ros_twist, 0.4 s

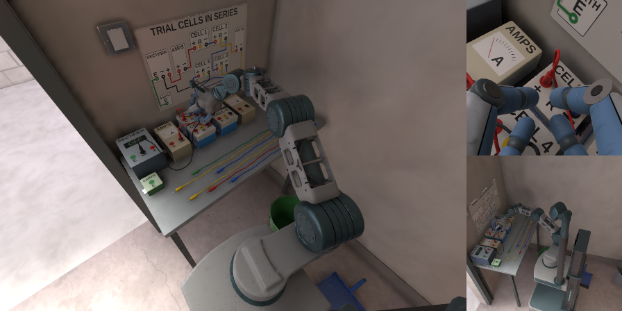R 684 -136 147, 58 42 -70, 29 -91 -31, 23, tips 0 -21 157, 21 0 157, 0 21 157, -27 0 159. Base. Head -34 50. Camera 4 120 697, 53 -36 -77, -56 -83 0

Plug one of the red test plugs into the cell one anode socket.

twist: {linear: {x: -0.131, y: 0.003, z: 0.045}, angular: {x: -0.79, y: -0.23, z: 1.30}}
gripper: {position: 0.023}
thumb: {thumb_x: 0.000, thumb_y: 0.000, thumb_z: 0.000}
index: {index_x: 0.000, index_y: 0.000, index_z: 0.000}
middle: {middle_x: 0.000, middle_y: 0.000, middle_z: 0.000}
ring: {ring_x: 0.009, ring_y: 0.000, ring_z: -0.002}
cmd_vel: {linear: {x: 0.000, y: 0.000}, angular: {z: 0.000}}
head: {pan: 0.00, tilt: 0.00}
